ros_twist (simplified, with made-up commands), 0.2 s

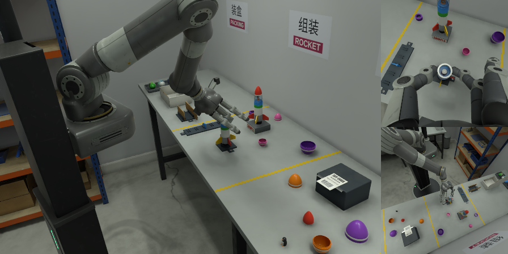R 586 -10 141, 63 -4 -77, -4 -100 3, 29, tips 0 -27 175, 30 105 172, 0 25 177, -30 99 174. Camera -237 -929 742, 51 73 -46, 78 -61 -10

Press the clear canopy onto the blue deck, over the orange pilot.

twist: {linear: {x: 0.001, y: 0.001, z: -0.018}, angular: {x: 0.00, y: 0.00, z: 0.00}}
gripper: {position: 0.014}
thumb: {thumb_x: 0.000, thumb_y: 0.000, thumb_z: 0.000}
index: {index_x: 0.000, index_y: 0.000, index_z: 0.000}
middle: {middle_x: 0.000, middle_y: 0.000, middle_z: 0.000}
ring: {ring_x: 0.000, ring_y: -0.007, ring_z: 0.004}
